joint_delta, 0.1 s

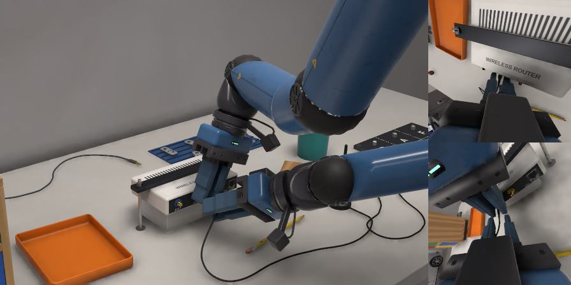R joints -43 3 70 -53 -17 105, 513 116 61, 79 41 -45, 4 -76 -64, 22. L joints -23 27 57 -22 -95 25, 547 111 71, -2 41 -91, 3 -91 -41, 16. Torso joints 785. Camera -246 748 611, 71 -59 -39, -63 -78 3

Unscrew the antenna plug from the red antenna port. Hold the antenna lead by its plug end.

R500499500500500500478 L500499502500499500484
